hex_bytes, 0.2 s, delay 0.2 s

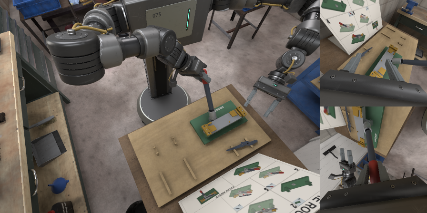R 169 542 404, 72 70 -4, -57 62 54, 25. L 367 581 282, -48 57 -67, -81 1 59, 70. Camera 752, -3 89 46, 100 4 0

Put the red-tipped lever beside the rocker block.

827801826800800800FF18018008018008008005C5
